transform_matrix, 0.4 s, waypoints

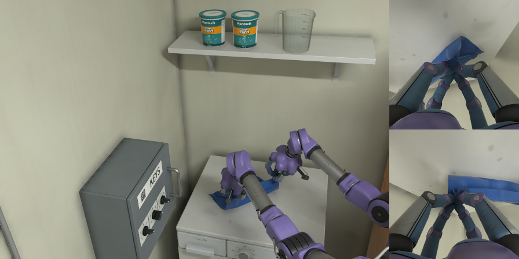R 851 -106 962, 45 4 -89, 52 80 30, 3, tips 0 -12 177, 11 2 176, 0 11 176, -9 -1 175. L 855 105 960, 44 -21 -88, 11 98 -17, 3, tips 0 12 177, 12 -1 176, 1 -10 176, -8 1 175. Camera -308 838 2087, 77 -37 -51, -46 -88 -6
right matrix: -0.725 0.518 0.455 0.851 0.598 0.800 0.042 -0.106 -0.342 0.303 -0.890 0.962; gripper: 0.003; thumb: 0.000 -0.012 0.177; index: 0.011 0.002 0.176; middle: 0.000 0.011 0.176; ring: -0.009 -0.001 0.175
left matrix: -0.893 0.113 0.436 0.855 0.023 0.978 -0.206 0.105 -0.450 -0.174 -0.876 0.960; gripper: 0.003; thumb: 0.000 0.012 0.177; index: 0.012 -0.001 0.176; middle: 0.001 -0.010 0.176; ring: -0.008 0.001 0.175

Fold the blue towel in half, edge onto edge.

right matrix: -0.782 0.557 0.279 0.802 0.587 0.809 0.032 -0.114 -0.207 0.189 -0.960 0.922; gripper: 0.000; thumb: 0.000 0.002 0.168; index: -0.010 0.000 0.162; middle: 0.000 -0.009 0.163; ring: 0.009 0.000 0.163
left matrix: -0.961 0.110 0.254 0.810 0.061 0.979 -0.195 0.106 -0.270 -0.172 -0.947 0.920; gripper: 0.000; thumb: 0.000 -0.002 0.168; index: -0.008 0.000 0.163; middle: 0.000 0.009 0.163; ring: 0.009 0.000 0.163
